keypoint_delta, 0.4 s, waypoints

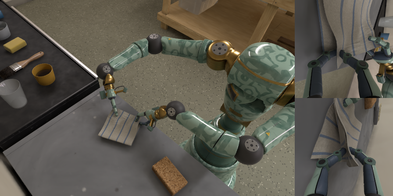R -92 696 473, 29 53 -80, 13 -85 -52, 1, tips 0 -1 96, 0 10 98. L -14 706 453, -78 61 14, -57 -79 23, 0, tips 0 -4 95, 0 -14 96. Camera 1651, 3 78 62, 100 -4 0

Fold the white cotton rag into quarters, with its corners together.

R494508501500493496498501501t500517488i500470480 L499497492500499502500499502t500484488i500525486
